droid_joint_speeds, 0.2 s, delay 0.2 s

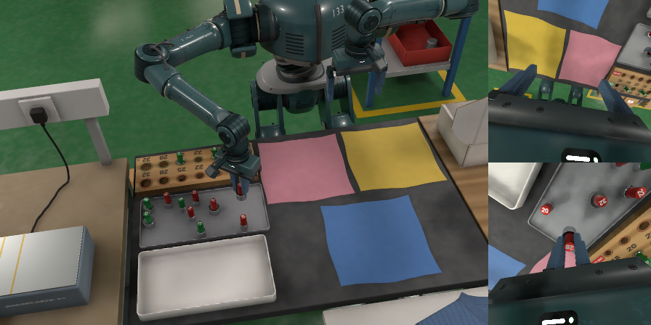R joints 106 53 -114 97 -81 78 -100, 479 -287 102, -1 0 -100, -63 -78 0, 16. L joints 119 17 -91 88 -62 98 -107, 416 23 314, 0 0 -100, 0 -100 0, 110. Torso joints 368. Base. Camera 1358 -334 1097, -70 5 -72, 15 99 -7

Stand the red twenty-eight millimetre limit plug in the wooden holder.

[0.11, 0.63, -0.02, 0.31, -0.15, 0.15, -0.27, 0.91, 0.00, 0.00, 0.00, 0.00, 0.00, 0.00, 0.00, 0.00, 0.000, 0.000, 0.000, 0.00]
